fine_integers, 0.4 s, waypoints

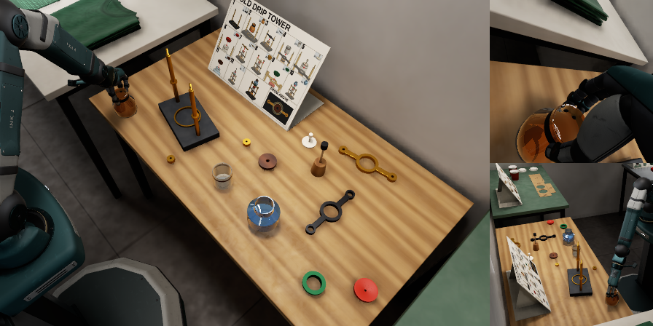R 502 385 73, 0 0 -100, 77 64 0, 44, tips 16 16 124, 24 75 125, 6 75 125. Base. Camera 185 -549 966, 39 41 -82, 72 -69 0
50206,38510,7257,-13411,-28385,9,4372,1576,1621,12444,2419,7454,12541,584,7533,12505,0,0,0

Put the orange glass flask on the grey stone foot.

51740,33234,11421,-14594,-27840,-17,2917,1756,4251,11828,2282,6154,12303,550,6126,12104,0,-1,0
